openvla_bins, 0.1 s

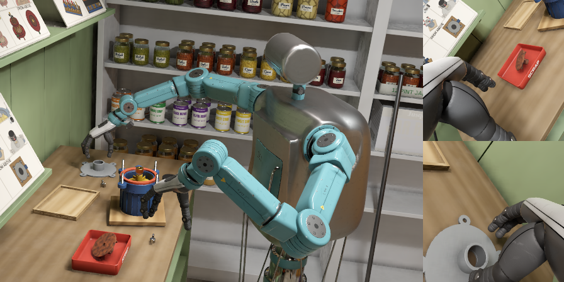R -431 51 2157, -10 93 35, -97 -1 -26, 64, tips 15 7 124, 24 86 125, 7 87 125. L -108 191 1390, -9 93 35, 89 24 -39, 95, tips 15 9 124, 21 -98 126, 4 -103 126. Base. Camera 1760, 9 -93 -35

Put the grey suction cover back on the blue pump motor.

127 136 131 128 128 128 142 128 128 128 128 128 128 128 128 128 128 128 128 128 128 128 252 128 128 128 128 128 128 128 128 128 128 128 128
